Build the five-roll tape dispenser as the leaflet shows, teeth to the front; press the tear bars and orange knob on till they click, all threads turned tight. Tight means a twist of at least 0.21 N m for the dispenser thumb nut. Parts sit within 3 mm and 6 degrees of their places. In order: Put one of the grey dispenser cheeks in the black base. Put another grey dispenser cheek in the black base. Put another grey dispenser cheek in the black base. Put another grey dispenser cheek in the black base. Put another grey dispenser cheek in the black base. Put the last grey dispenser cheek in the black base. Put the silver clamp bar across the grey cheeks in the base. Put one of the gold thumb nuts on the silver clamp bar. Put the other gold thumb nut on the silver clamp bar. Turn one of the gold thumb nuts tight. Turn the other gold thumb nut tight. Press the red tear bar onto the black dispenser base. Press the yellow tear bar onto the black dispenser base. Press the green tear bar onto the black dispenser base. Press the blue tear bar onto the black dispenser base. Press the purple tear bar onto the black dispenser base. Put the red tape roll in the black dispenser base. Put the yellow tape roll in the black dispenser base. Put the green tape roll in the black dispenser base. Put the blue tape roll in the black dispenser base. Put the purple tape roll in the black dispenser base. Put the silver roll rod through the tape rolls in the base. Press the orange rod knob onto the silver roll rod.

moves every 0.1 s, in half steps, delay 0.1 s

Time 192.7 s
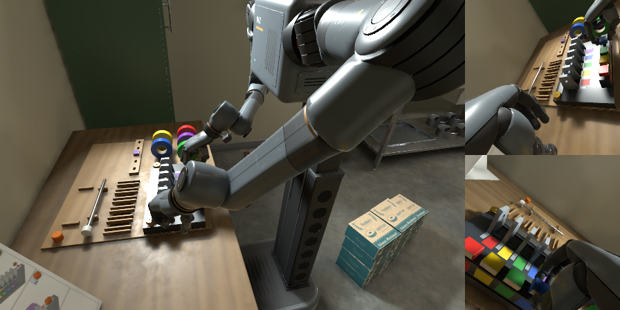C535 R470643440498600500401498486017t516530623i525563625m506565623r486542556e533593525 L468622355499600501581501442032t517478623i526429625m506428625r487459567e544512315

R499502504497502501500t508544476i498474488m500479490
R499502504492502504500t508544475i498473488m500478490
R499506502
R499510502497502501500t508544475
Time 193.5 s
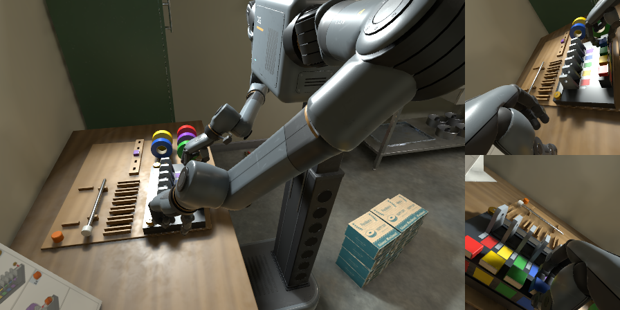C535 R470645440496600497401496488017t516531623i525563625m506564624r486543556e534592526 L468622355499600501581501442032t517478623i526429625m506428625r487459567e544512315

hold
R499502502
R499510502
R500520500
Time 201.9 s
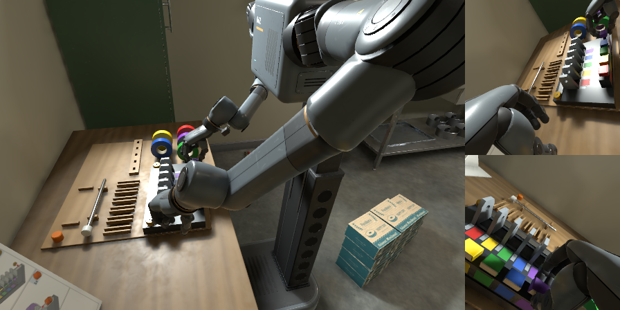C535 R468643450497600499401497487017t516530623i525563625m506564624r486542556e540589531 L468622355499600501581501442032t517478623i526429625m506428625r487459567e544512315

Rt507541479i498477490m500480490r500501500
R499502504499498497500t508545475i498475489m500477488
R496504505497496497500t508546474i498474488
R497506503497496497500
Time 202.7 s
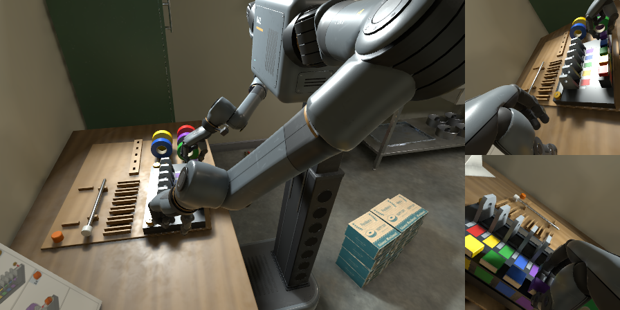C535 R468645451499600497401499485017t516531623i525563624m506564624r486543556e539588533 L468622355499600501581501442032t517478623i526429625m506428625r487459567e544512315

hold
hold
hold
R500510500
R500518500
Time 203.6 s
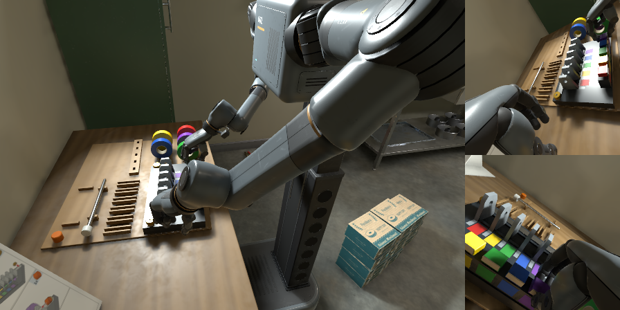C535 R468647450497600496401497485017t516530623i525563624m506563624r486543556e539588532 L469622355499600501581501442032t517478623i526429625m506428625r487459567e544512315

Rt508547473i498476490
R501536503
R501528503
R501518503
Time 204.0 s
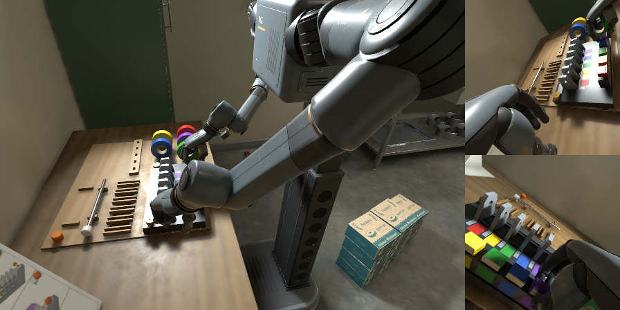C535 R468647450497600496401497485017t515529623i525562624m506563623r486543556e540589532 L469622355499600501581501442032t517478623i526429625m506428625r487459567e544512315

R501510503
R501502503
R501498503e494496504
R501498503
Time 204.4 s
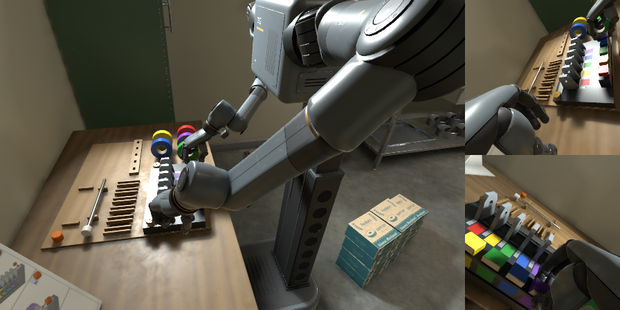C535 R468647450498600497401498485017t515530623i525563624m506563624r486543556e540589532 L468622355499600501581501442032t517478623i526429625m506428625r487459567e544512315

hold
R499498502
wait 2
Rt504526490i499487496m500488495
R500500500t500501500i500499500m500499500
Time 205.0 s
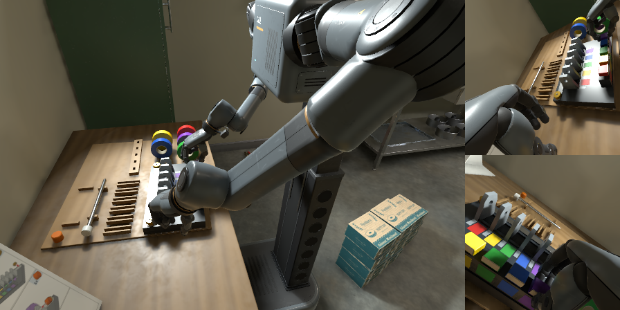C535 R468647450499600497401498485017t515529623i525563624m506563624r486543556e539588533 L468622355499600501581501442032t517478623i526429625m506428625r487459567e545512315

Rt500499500i500501500m500501500
Rt500499500i500502500m500502500
R500500500t500499500i500502500m500502500
R500498500t500498500i500502500m500502500
R500494500t500492499i501508500m500509500r500498504
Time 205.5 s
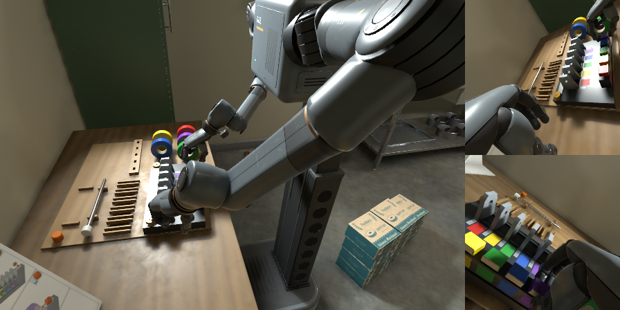C535 R468647450499600497401499485022t515527624i525565625m506566624r486543556e539588532 L468622355499600501581501442032t517478623i526429625m506428625r487459567e544512315

R500492500t501488499i501513500m500514500r500497506
R500482500t501485500i502517500m500517500r500497507
R500468500t501484500i502518500m500518500r500499506
R497456508t501483500i502518500m500518500r500500504
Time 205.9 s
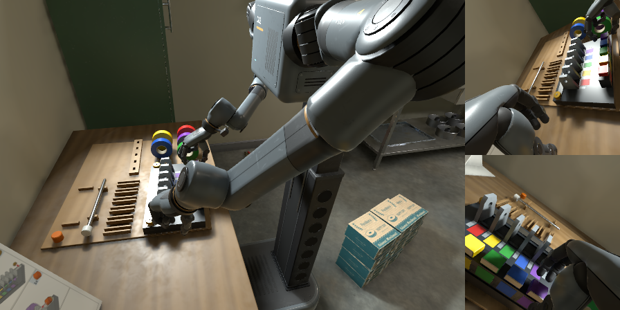C535 R468644450499600497401499485047t516515623i526578625m506579624r487540562e539588533 L468622355499600501581501442032t517478623i526429625m506428625r487459567e544512315

R495456519t500482500i502517500m500518500
R488470545t500482499i501515499m500516500r500500501
R482488568502500501500i501510498r500500501e501464551
R480498578e500456558
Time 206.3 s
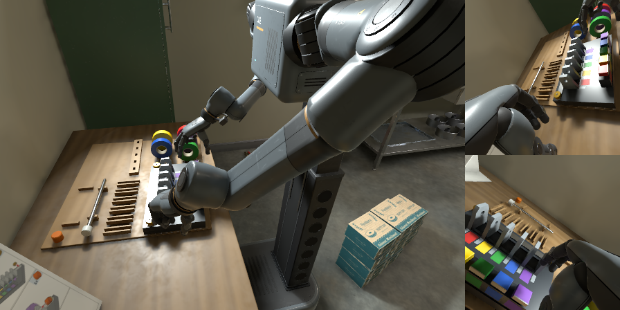C535 R467636455499600497401499485092t516493623i529601625m506602624r487540566e540586537 L468622355499600501581501442032t517478623i526429625m506428625r487459567e544512315

R480500580503500499500
R480500580m500501500
R478500577
R480500578502500501500
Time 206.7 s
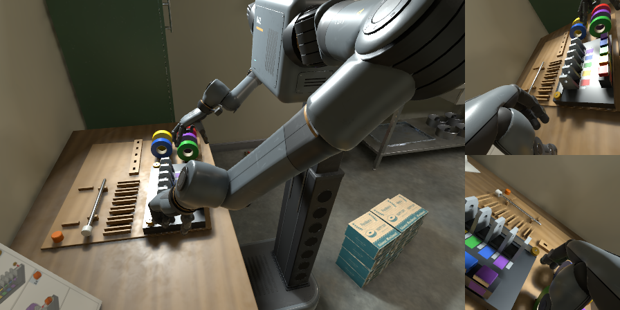C535 R462636472499600498401499484096t516488622i529602625m506607624r487540566e540575549 L468622355499600501581501442032t517478623i526429625m506428625r487459567e544512315

R480500578e500444540
R480500580503500499500e496442539
R480500580e499444532
R480500580502500501500e501444528
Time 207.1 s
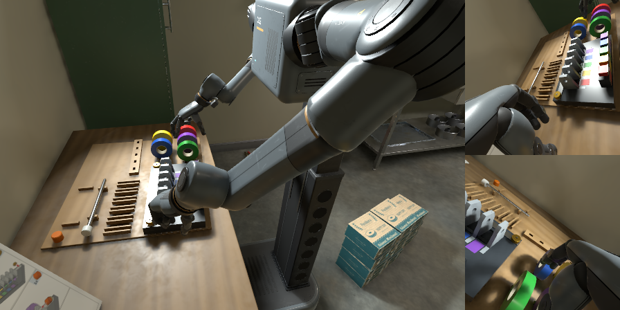C535 R458635490500600499401500484096t516488622i529602625m506607624r487540566e541563558 L468622355499600501581501442032t517478623i526429625m506428625r487459567e544512315

R480502580504500501500
R480502578
R481502576503502499500
R482512566
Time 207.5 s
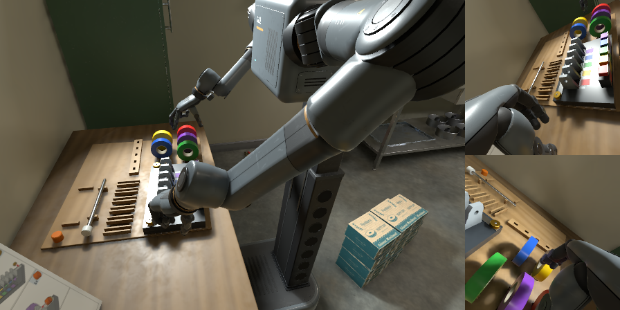C535 R453635507499600501401500484096t516488622i529602625m506607624r487540566e541551563 L468622355499600501581501442032t517478623i526429625m506428625r487459567e544512315

R485524552502500501500
R494534530
R498534510
R501520498
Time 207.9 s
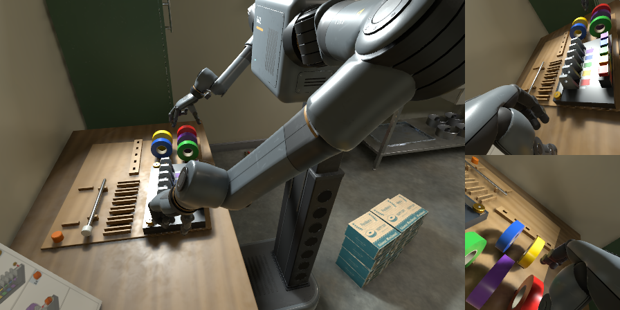C535 R450640518500600501401500484096t516488622i529602625m506607624r487540567e541549564 L468622355499600501581501442032t517478623i526429625m506428625r487459567e544512315

hold
hold
hold
hold
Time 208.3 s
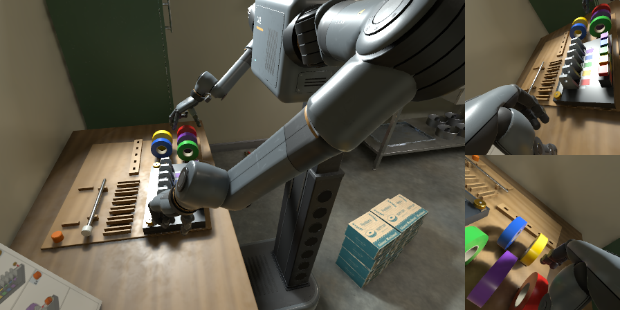C535 R450642518500600502401500484096t516488622i529602625m506607624r487540567e541552563 L468622355499600501581501442032t517478623i526429625m506428625r487459567e544512315

hold
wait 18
R499512502t500510502i500497500m500495500
R499524502i500497500
R502534501t500509501i500497499m500495500
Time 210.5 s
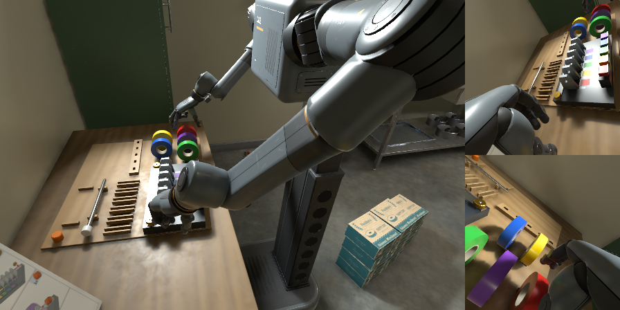C535 R450644518500600502401500484092t517493623i528598626m506604624r487540567e541554562 L468622355499600501581501442032t517478623i526429625m506428625r487459567e544512315

R502540501t500504500m500495500
R500536500500498500500t500503499m500495500
R500528500t500499500i500503499m500495500
R500516500m500495500
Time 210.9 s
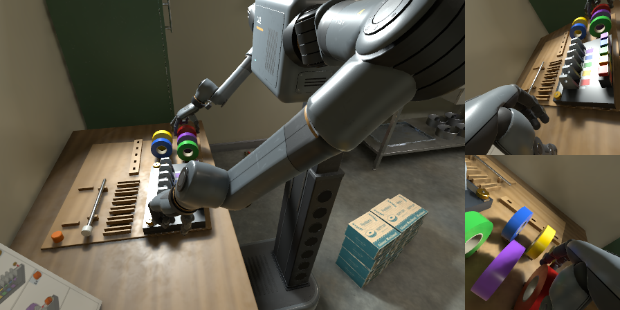C535 R450651519500600502401500484085t517497623i528598624m506599624r487540567e542558560 L468622355499600501581501442032t517478623i526429625m506428625r487459567e544512315

Rt501508501i500495501m500498500e495498502
Rt501517501i499491501m500495500r500500498
Rt501523501i499488502m500491501r500500497
Rt501524501m500490501
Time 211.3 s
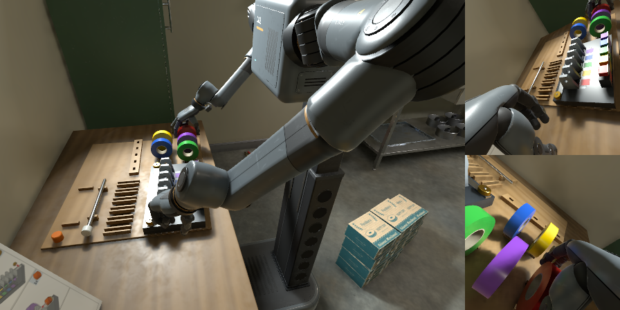C535 R450653519500600502401500483085t516496623i528598624m506598624r487540566e541559560 L468622355499600501581501442032t517478623i526429625m506428625r487459567e544512315

R499498502r500500497
R499482502i499488501r500500497
R498462499m500489500
R498432499r500500497
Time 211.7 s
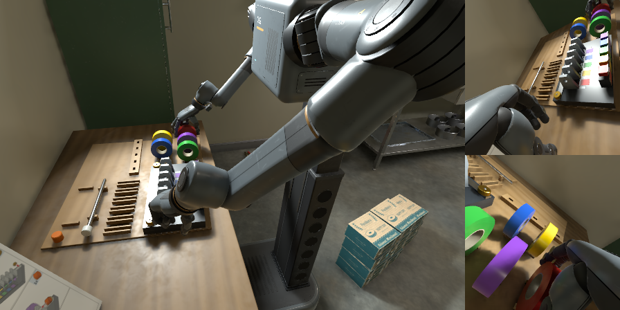C535 R451651519500600502401500484084t516498623i528598625m506598625r487540562e541557561 L468622355499600501581501442032t517478623i526429625m506428625r487459567e544512315

R501408496
R501398479
R499406455t502523501r500501498
R496434422
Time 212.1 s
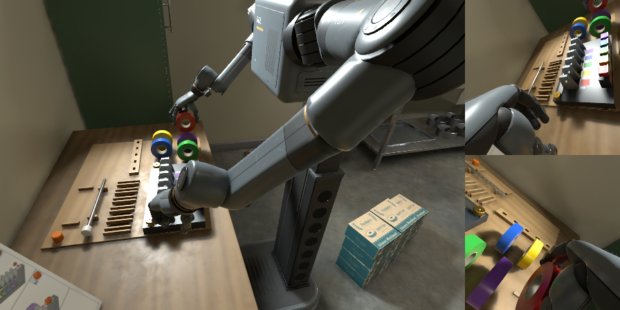C535 R450634517500600501401500483084t516497623i528598624m506598625r487540559e540544566 L468622355499600501581501442032t517478623i526429625m506428625r487459567e544512315

R495464396e455542494
R494484381r500501499e445578480
R496494377e445600463
R496498375e444610448
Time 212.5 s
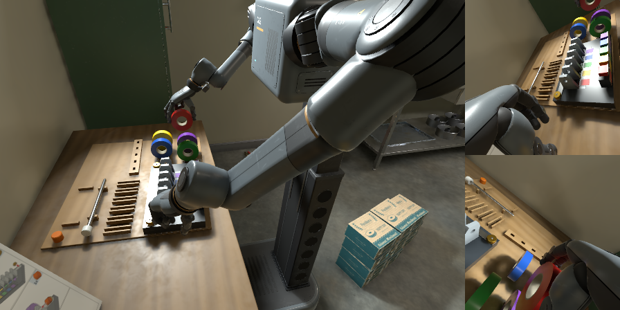C535 R450624496500600502401500484084t516497623i528598624m506598625r487541558e531551565 L468622355499600501581501442032t517478623i526429625m506428625r487459567e545512315

R496498375498500499500e443608435
R496498375e441600421
R496498375e443588411
R496500375e444576403
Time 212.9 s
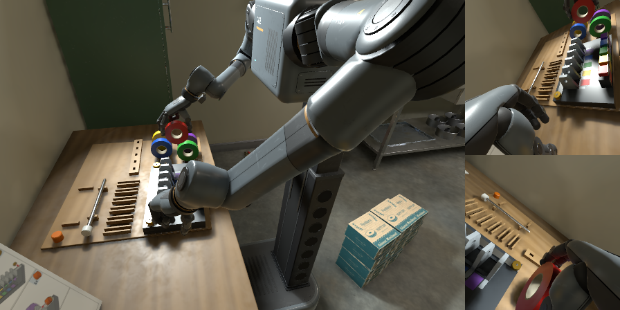C535 R449624469500600502401500484084t516497623i528598624m506598625r487542557e519575550 L468622355499600501581501442032t517478623i526429625m506428625r487459567e545512315

R498500376e446564397
R497500378e447552394
R497498378e450540392
R497498378
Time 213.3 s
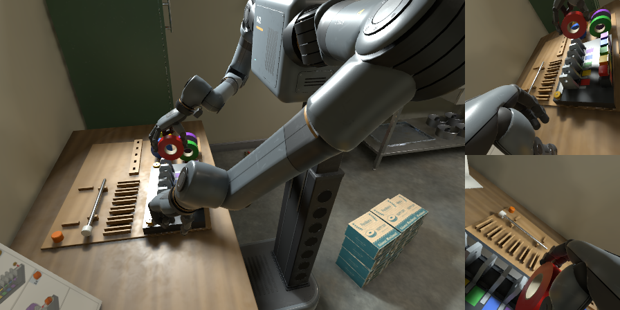C535 R448625442500600502401501484084t516497623i528598624m506598625r487542557e507589528 L468622355499600501581501442032t517478623i526429625m506428625r487459567e544512315

R497498378
R496500382
R497502390e469500404
R499514425
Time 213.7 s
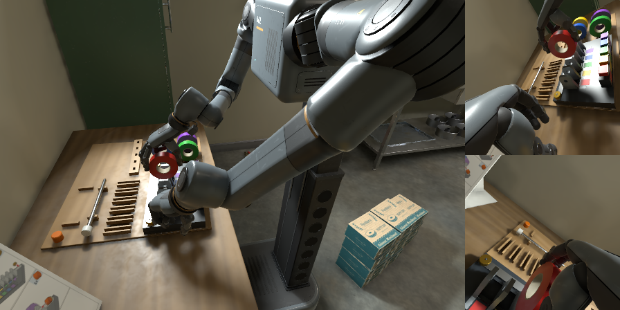C535 R447625415501600502401501485084t516497623i528598624m506598625r487542557e498594503 L468622355499600501581501442032t517478623i526429625m506428625r487459567e544512315

R500522464
R499518491
hold
hold
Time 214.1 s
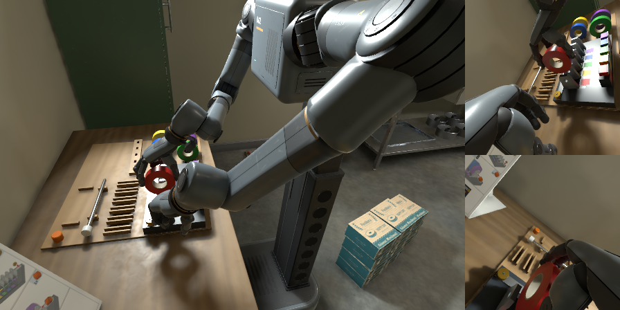C535 R447628404501600502401501484084t516497623i528598624m506598625r487542557e496593493 L468622354499600501581501442032t517478623i526429625m506428625r487459567e545512315

hold
R503510497504500501500
R505522498508500503500
R503538499506500500500
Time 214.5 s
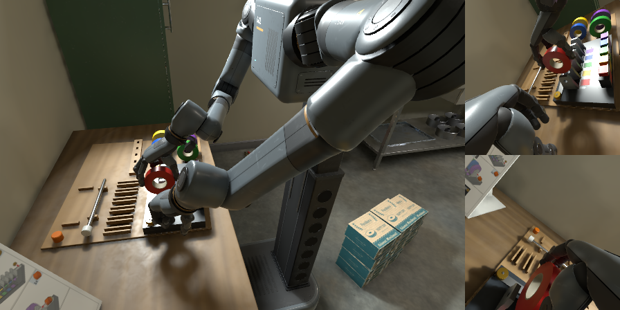C535 R447629404500600502401501484084t516497623i528598624m506598625r487542557e496593493 L468622355499600501581501442032t517478623i526429625m506428625r487459567e544512315

R502554501
R502560501502500501500
R500556500
R502540501
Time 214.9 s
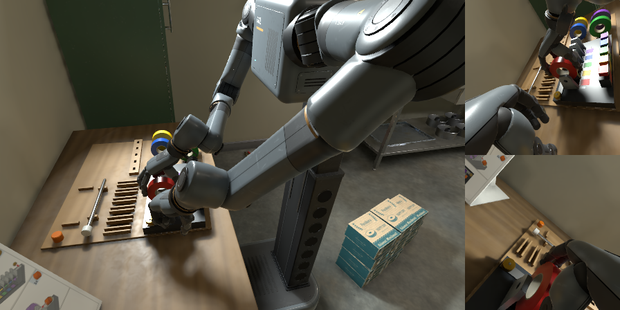C535 R447640404500600506401501484084t516497623i528598624m506598625r487542557e497594492 L468622355499600501581501442032t517478623i526429625m506428625r487459567e544512315

R502522501e497498503
R500510500
hold
Rt503523501r500501499
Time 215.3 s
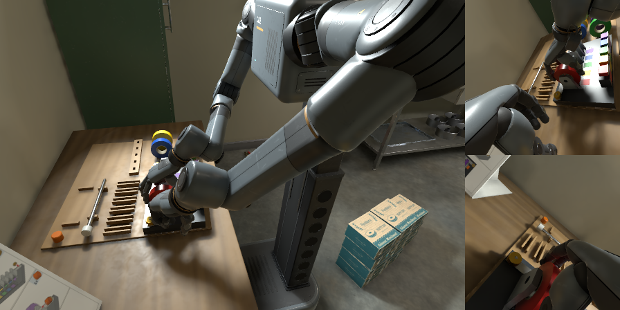C535 R447646404499600506401500484084t516497623i528598624m506598624r487542557e497594492 L468622355499600501581501442032t517478623i526429625m506428625r487459567e544512315

hold
Rt502517501i499491501m500493500
R500500500t500506501i500497501m500498500
R500498500t499500500i500501500m500501500r500499501
R500496500t499499500i500501500m500501500
R500492500t500499500i500502500m500502500
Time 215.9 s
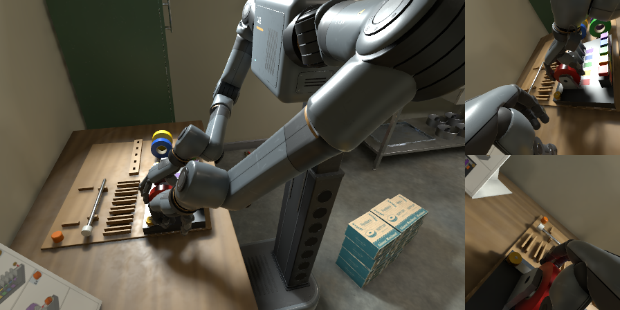C535 R447646404500600506401500484086t517496623i528599624m506599624r486543556e497594492 L468622355499600501581501442032t517478623i526429625m506428625r487459567e544512315

R499478502t500498500i500502500m500502500
R498468512t500494499i500504500m500505500r500500501
R489474547t500492499i501506499m500507500r500499505
R479486586t501494499r500498506
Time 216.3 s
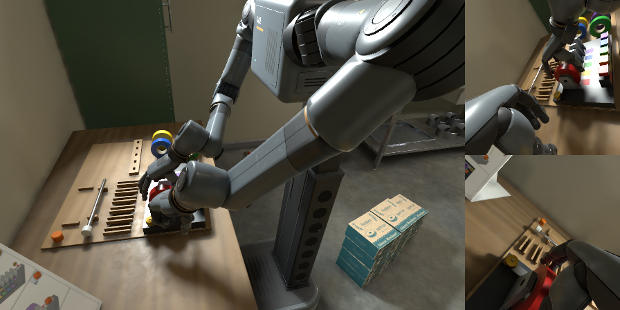C535 R447641406499600506401500484095t516491623i529603624m506603624r487542558e497594496 L468622355499600501581501442032t517478623i526429625m506428625r487459567e544512315

R475496610498500499500r500499506e510494597
R475500616r500500505e511486604
R473500616498500499500r500500503e517478600
R474500614r500500502e521472595
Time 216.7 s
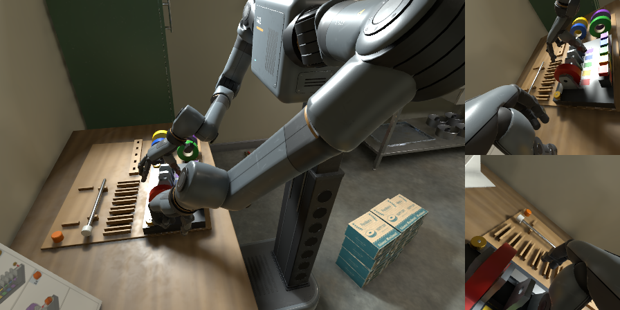C535 R442640426499600505401500484096t517487622i529607623m506607624r487540565e499592513 L468622355499600501581501442032t517478623i526429625m506428625r487459567e544512315

R474500614e522466593
R473500616500500500500e523460589
R473500616498502499500e524454585
R473502616e525448579
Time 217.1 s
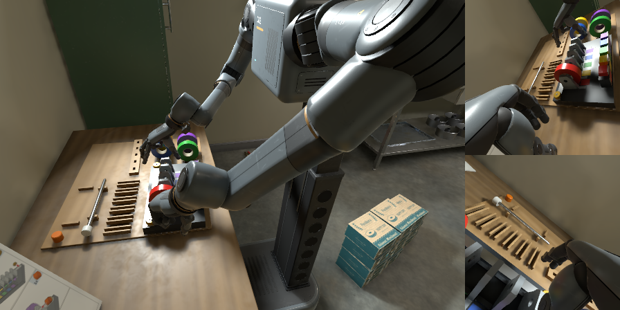C535 R436640452500600504401500484096t517487622i529607623m506607624r487540566e504585533 L468622355499600501581501442032t517478623i526429625m506428625r487459567e544512315

R473500616e525442573
R473500616500500500500e524438568
R474502614498500499500e522436561
R474502614e519436554
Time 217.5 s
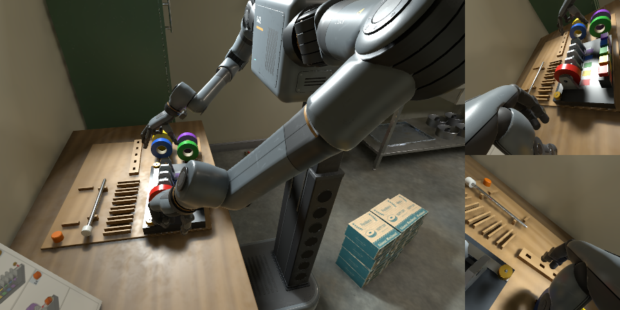C535 R431639477500600503401500485096t517487622i529607623m506607624r487540566e509572550 L468622355499600501581501442032t517478623i526429625m506428625r487459567e544512315

R474500612e516438544
R476502602e513444534
R484512569e508468518
R492520535
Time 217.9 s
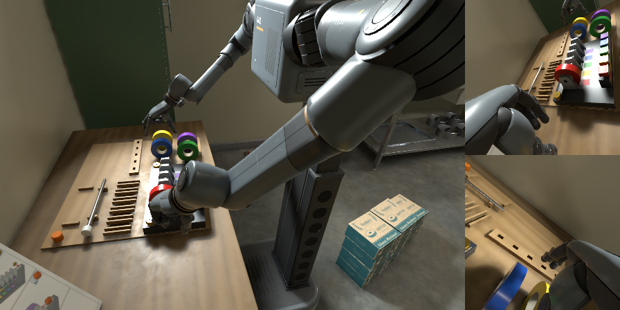C535 R425639501500600502401500484096t517487622i529607623m506607624r487540566e512559560 L468622355499600501581501442032t517478623i526429625m506428625r487459567e544512315

R498516512500500500500
hold
hold
hold
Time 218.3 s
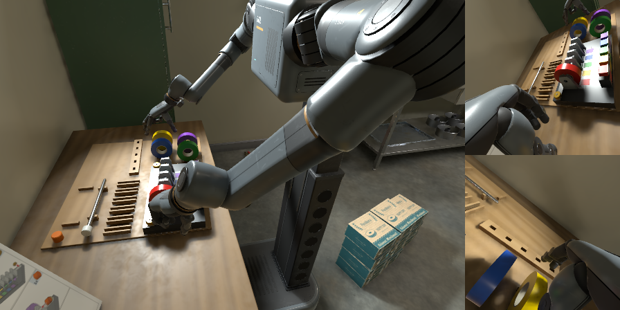C535 R424642505500600502401500484096t517487622i529607623m506607624r487540566e513558560 L468622355499600501581501442032t517478623i526429625m506428625r487459567e544512315

R500510500t500503501i500497501m500497500
R500522500t500505501i499495501m500495500
R500534500t500505501m500495500
R500540500499500502500t500503501i499494501m500495500
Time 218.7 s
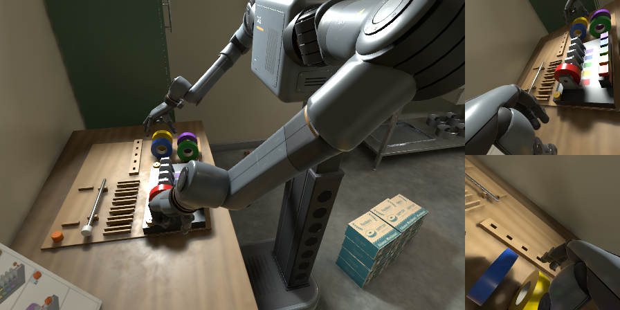C535 R424645505500600502401500484096t517489623i529604624m506605624r487540566e513560559 L468622355499600501581501442032t517478623i526429625m506428625r487459567e544512315

R500536500t500507500i499494500m500495500
R502528501i499494500m500495500
R500514500t500504500i500496500m500495500
Rt500500501i500500501m500495500
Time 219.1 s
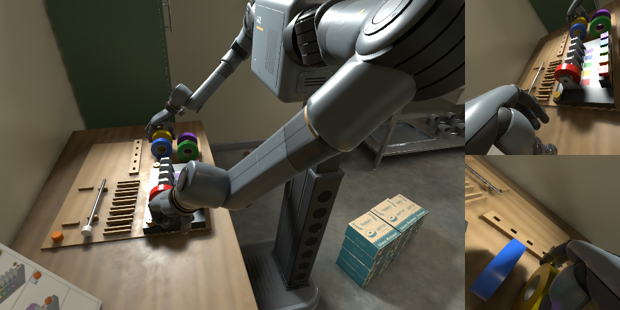C535 R424652506499600501401500484087t517495623i528597624m506598624r487540566e514565556 L468622355499600501581501442032t517478623i526429625m506428625r487459567e544512315

Rt500508502i500496501m500498501
Rt500517502i499493501m500496501r500500498
Rt501524501i499489500m500492500r500500497
R499498502t501524501i499489501m500490500
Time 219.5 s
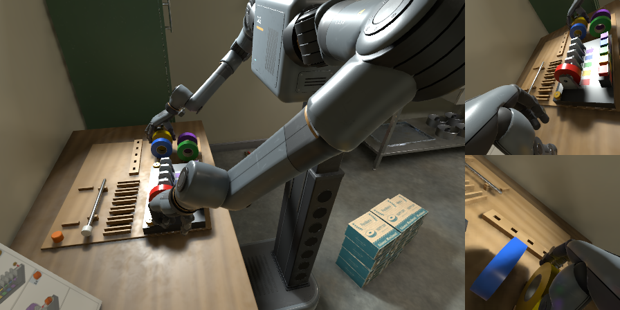C535 R424653506499600501401500484086t517495623i528596625m506597625r487540566e514566556 L468622355499600501581501442032t517478623i526429625m506428625r487459567e544512315

R499484502i499488501r500500497
R498464499r500500497
R498436499
R501412496r500500497e488436532
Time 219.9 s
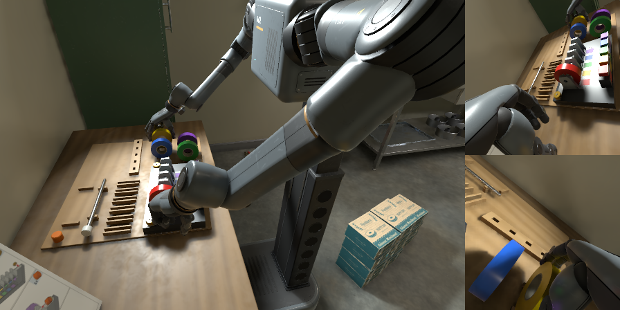C535 R424647506499600501401500484084t516496623i528597624m506597625r487540562e514561559 L468622355500600501581501442032t517478623i526429625m506428625r487459567e544512315

R505402485
R510408467501500498500
R515430435t502522501r500501498
R521456408
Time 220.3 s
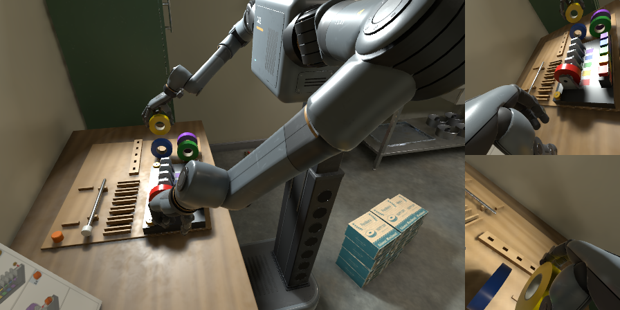C535 R425629502499600501401499484084t516496623i528597624m506597625r487540559e512551563 L468622355499600501581501442032t517478623i526429625m506428625r487459567e544512315

R524478392
R526492386r500501499e466572454
R527498384e462574441
R526500386e462574433
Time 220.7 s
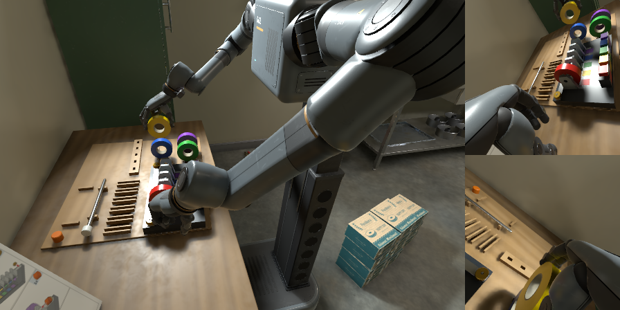C535 R430624480500600502401500485084t517496623i528597624m506597625r487542558e506562556 L468622355499600501581501442032t517478623i526429625m506428625r487459567e544512315

R526500386e463570425
R529500385e462564416
R529500385502498501500e462556410
R528500387e464548406
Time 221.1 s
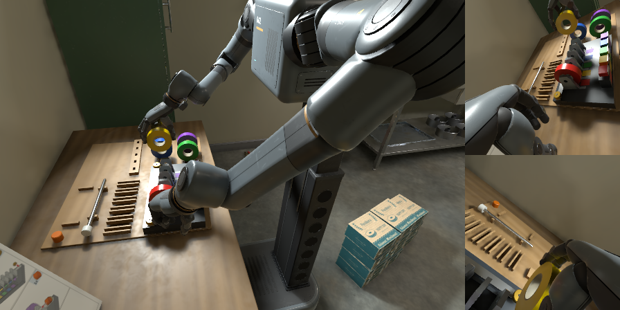C535 R436624455500600502401500485084t517496623i528597624m506597625r487542557e498578540 L468622355499600501581501442032t517478623i526429625m506428625r487459567e544512315

R526498386500500500500e468540401
R528500387e473532399
R527500391e477524400
R525502401e482516408
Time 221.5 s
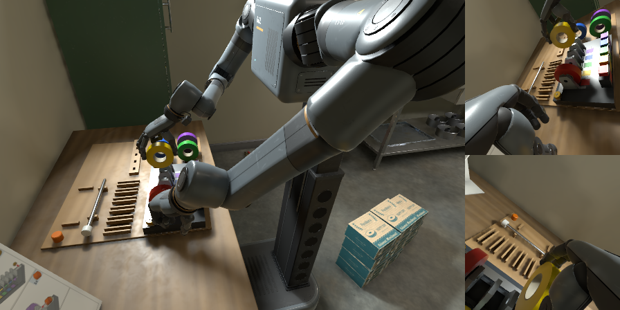C535 R442624430500600503401500485084t517496623i528597624m506597625r487542557e491587519 L468622355499600501581501442032t517478623i526429625m506428625r487459567e544512315

R518512434
R510520467
R503516491
hold
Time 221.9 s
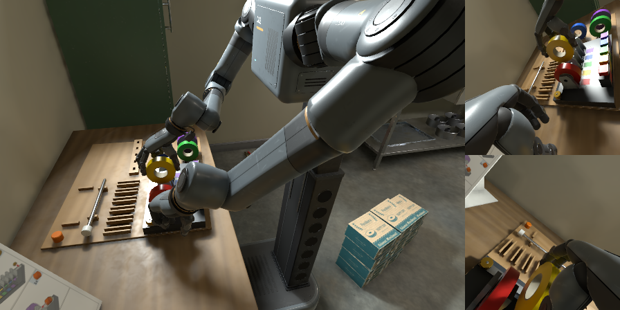C535 R445627414500600503401500485084t517496623i528597624m506597625r487542557e489589505 L468622354499600501581501442032t517478623i526429625m506428625r487459567e544512315

R499500504500500500500
hold
R500502500
R500514500502500501500
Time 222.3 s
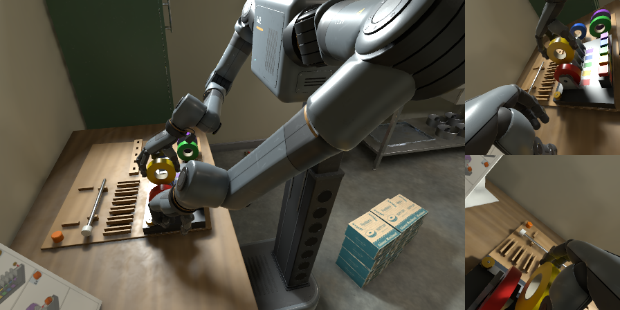C535 R445628414500600503401500485084t517496623i528597624m506597625r487542557e489589505 L468622355499600501581501442032t517478623i526429625m506428625r487459567e544512315

R499528502
R499542502502500501500
R499554502
R500556500500500500500
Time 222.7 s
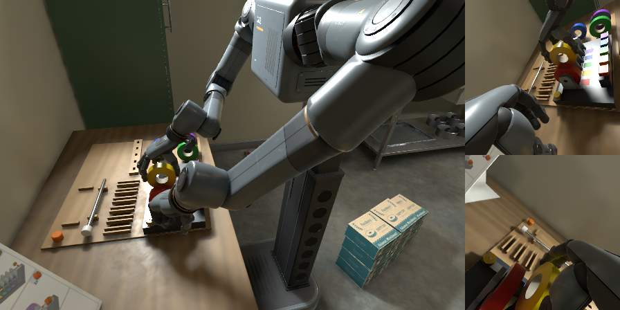C535 R445634415500600505401500485084t517496623i528597624m506597625r487542557e490590505 L468622355499600501581501442032t517478623i526429625m506428625r487459567e544512315

R502552501e504502499
R502538501
R499522502
R500508500
